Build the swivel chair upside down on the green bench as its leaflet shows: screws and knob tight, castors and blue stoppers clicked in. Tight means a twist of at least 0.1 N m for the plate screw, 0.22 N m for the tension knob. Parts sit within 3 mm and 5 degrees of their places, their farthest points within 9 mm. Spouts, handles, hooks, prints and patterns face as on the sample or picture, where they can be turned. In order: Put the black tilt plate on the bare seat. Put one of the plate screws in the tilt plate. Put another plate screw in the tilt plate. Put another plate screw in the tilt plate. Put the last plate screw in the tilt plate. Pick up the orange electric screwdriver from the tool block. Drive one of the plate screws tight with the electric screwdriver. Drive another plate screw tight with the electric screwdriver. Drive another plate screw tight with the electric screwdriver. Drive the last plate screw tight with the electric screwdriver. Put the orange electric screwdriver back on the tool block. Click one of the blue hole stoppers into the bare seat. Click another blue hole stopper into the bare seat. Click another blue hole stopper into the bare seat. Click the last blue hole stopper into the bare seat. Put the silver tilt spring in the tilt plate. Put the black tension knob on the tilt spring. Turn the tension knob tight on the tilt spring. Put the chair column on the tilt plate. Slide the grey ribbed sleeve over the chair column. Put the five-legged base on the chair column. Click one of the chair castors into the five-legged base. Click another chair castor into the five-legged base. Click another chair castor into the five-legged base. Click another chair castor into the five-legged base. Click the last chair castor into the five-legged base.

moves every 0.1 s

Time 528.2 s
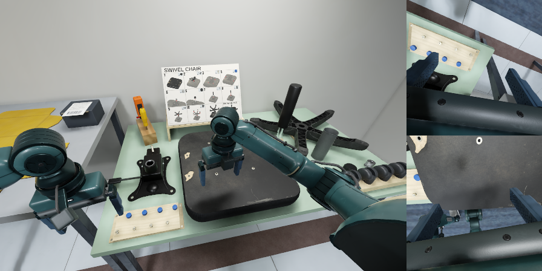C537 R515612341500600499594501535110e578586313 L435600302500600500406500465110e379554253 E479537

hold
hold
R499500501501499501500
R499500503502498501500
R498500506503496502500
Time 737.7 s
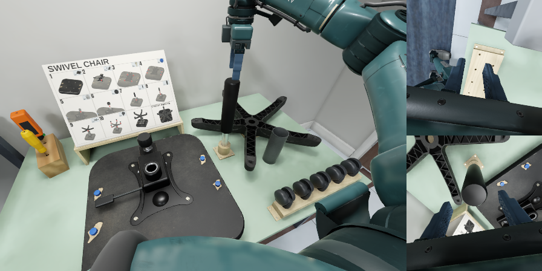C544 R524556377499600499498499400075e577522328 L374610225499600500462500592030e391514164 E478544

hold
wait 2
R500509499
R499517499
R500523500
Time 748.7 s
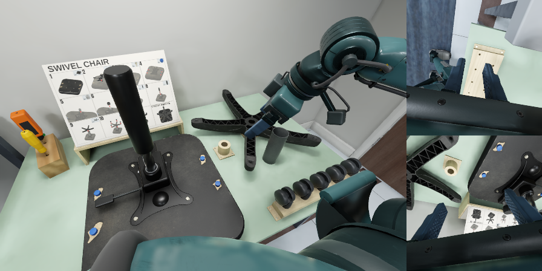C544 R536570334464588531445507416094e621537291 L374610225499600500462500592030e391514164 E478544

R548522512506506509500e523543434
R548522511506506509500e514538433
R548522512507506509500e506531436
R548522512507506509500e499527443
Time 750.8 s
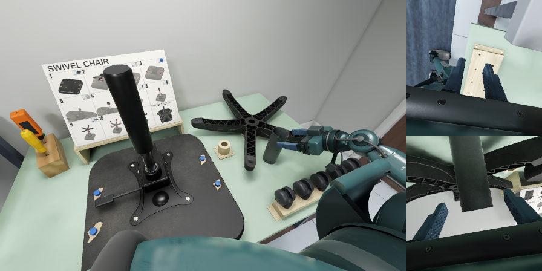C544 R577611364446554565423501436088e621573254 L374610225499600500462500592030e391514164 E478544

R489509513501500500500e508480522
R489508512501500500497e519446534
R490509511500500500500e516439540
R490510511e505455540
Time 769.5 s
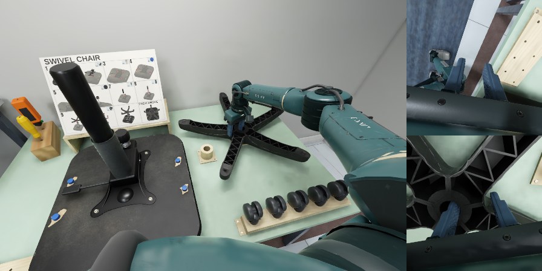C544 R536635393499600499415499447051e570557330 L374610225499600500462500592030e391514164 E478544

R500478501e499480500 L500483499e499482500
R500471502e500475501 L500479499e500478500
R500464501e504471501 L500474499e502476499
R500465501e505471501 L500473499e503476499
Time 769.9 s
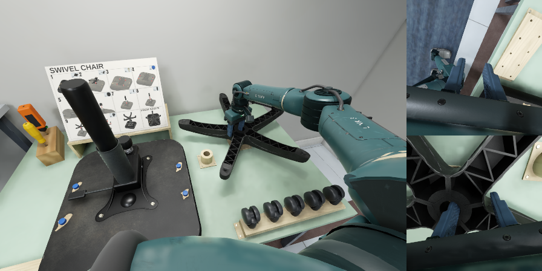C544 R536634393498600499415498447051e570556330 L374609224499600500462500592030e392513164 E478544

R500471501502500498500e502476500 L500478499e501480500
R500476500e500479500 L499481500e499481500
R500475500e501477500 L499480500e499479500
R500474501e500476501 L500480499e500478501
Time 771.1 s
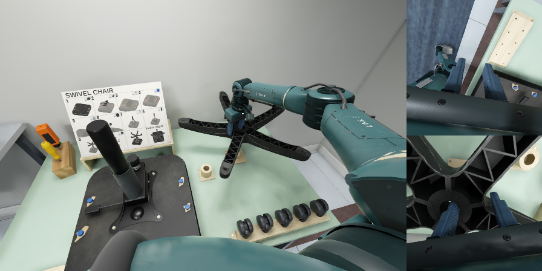C544 R536633394499600499415498447051e570556330 L374608224499600500462500592030e392513163 E478544

R500479500e499478500 L500483500e498480502
R501484500e498483500 L500488500e497485502
R500489500e498492500 L500494499e499492502
Re500498501
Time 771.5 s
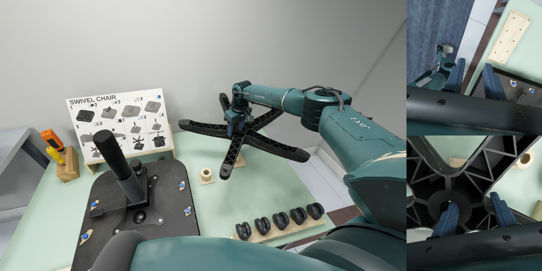C544 R536635394498600499415498447051e570557330 L374611225499600500462500592030e391514164 E478544

hold
hold
hold
R498482498501497498500
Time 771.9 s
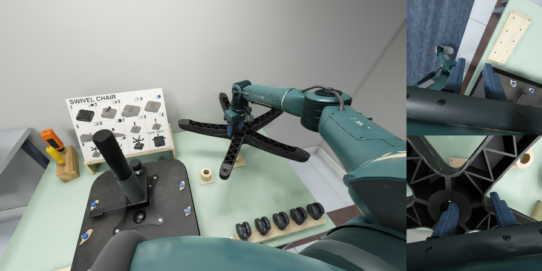C544 R536634393499600499415498447051e570557330 L374610224499600500462500592030e391514164 E478544

R494468496501493498500
R490453495502489499500
R488446493501487499500
R488442493501486499500
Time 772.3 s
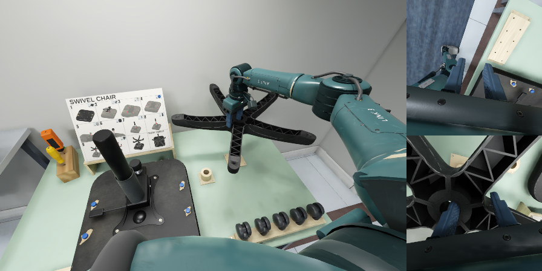C544 R532615391500600499426499433051e574549330 L374610225499600500462500592030e391514164 E478544

R488442492501486499500e507473500
R487441492501486500500e504474500
R485442490501486500500e501477500
R481444488502485499500e498477500
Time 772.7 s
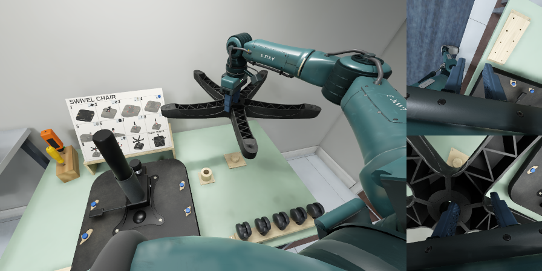C544 R526592387499600499443499418051e576539330 L374610225499600500462500592030e391514164 E478544

R477448484502485499500e496479500
R471453479501484500500e492481501
R467459475501484500500e490484501
R463466471501484499500e487484501
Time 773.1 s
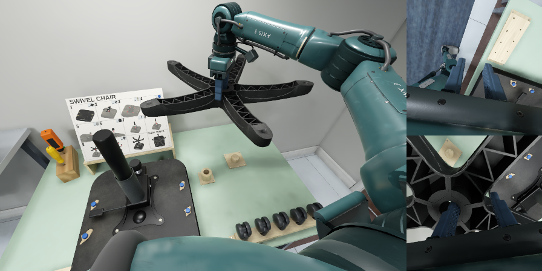C544 R514575378500600499465499406051e572532331 L374610224499600500462500592030e391514164 E478544

R461472469502485499500e486486501
R459478467502486500500e483490502
R458481466501486500500e482491501
R459483466501486500500e477492502
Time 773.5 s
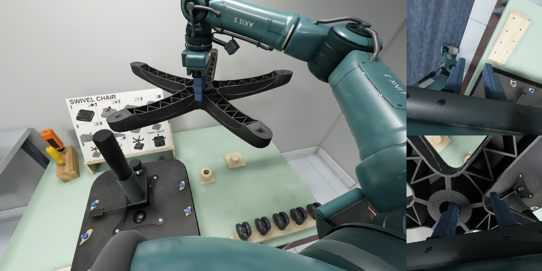C544 R496567363500600499486499401051e564527332 L374610225499600500462500592030e391514164 E478544

R458483466501486500500e477490500
R458483465501486500500e474489499
R458483465502485500500e469491499
R458483466502486500500e469491497
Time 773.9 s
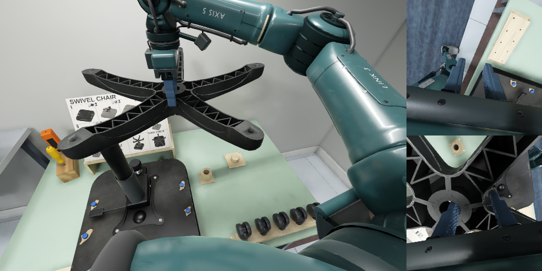C544 R478562348501600499508499400051e551524332 L374610225499600500462500592030e391514164 E478544

R458484466501487500500e467488494
R457487467501489500500e465490492
R456490468502492501500e463491490
R454492469502496501500e461494488 L500500500
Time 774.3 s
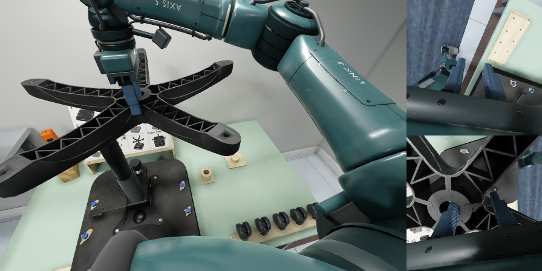C544 R459558334500600498523498403051e534520330 L374610225499600500462500592030e391514164 E478544

R454495470502498500500e459496485
R455497471e460496482
R458498473502499501500e464497480
R470501481e476499485
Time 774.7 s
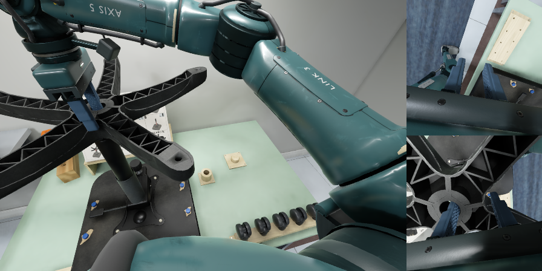C544 R440559322501600498524498403051e516519322 L374611225499600500462500592030e391514165 E478544

R484503489e488501492
R495501498e498501497
R499498500e502499499
Re503497500
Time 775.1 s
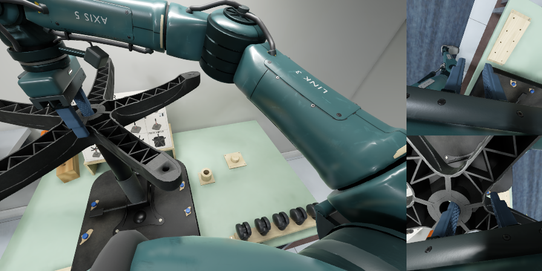C544 R438561320500600498524498403051e511521320 L374611225499600500462500592030e391514164 E478544

hold
R501497501502500501500
R501500501502500502500
R501504500502500502500
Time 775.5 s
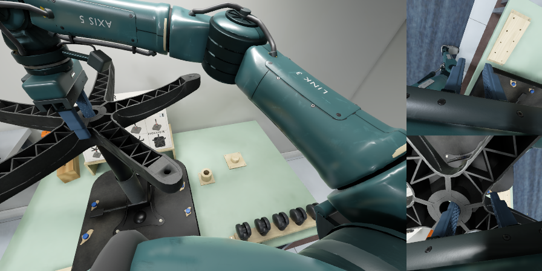C544 R438562320499600499524499403051e512521321 L374611225499600500462500592030e391514165 E478544

R500504499
R500502500
R500501500
R500501500502500501500
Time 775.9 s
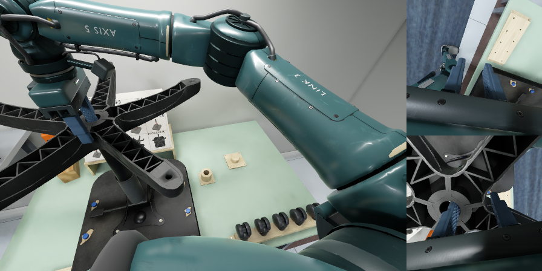C544 R438565320499600499524499403051e513523322 L374611225499600500462500592030e391514165 E478544

R500501500
R500502501
R499503501
R499505502
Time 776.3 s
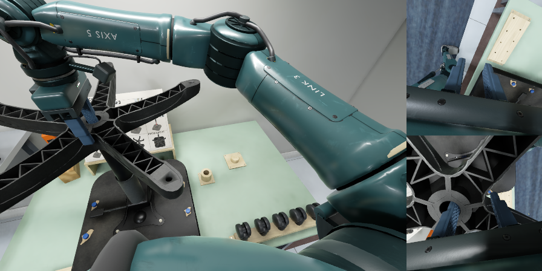C544 R437566321498600501524501403051e513524322 L374611225499600500462500592030e390514165 E478544

R499506501
hold
hold
hold
R500500501
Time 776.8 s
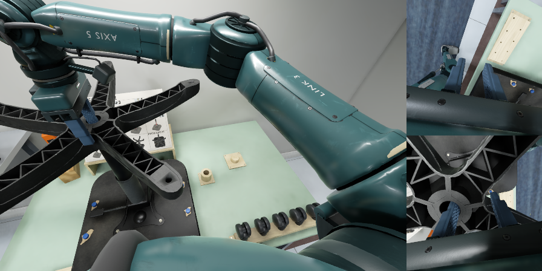C544 R437567321498600502524502403051e513524322 L374611225499600500462500592030e390514165 E478544

R500500501498500500512
R500499500
hold
hold
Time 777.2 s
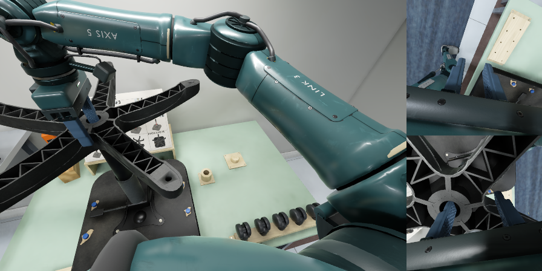C544 R437566321497600500524501403063e513524322 L374611225499600500462500592030e390514165 E478544

R500499500
R500491500
R500482501500500500477
R498483507
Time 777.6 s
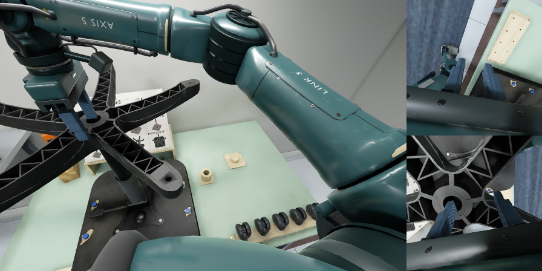C544 R437561321497600500524501403057e512522321 L374611225499600500462500592030e390514165 E478544

R496490514
R495497520
R495503520
R496508514
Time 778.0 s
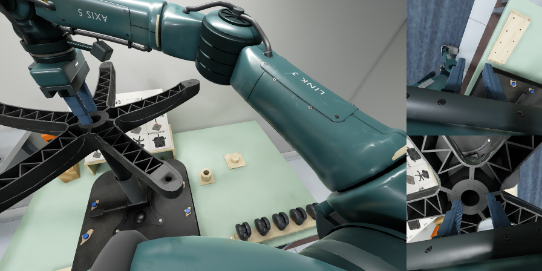C544 R435561329498600500524500403040e510521319 L374611225499600500462500592030e390514165 E478544

R498511506
R499513502
R500515501500501500500
R500518500
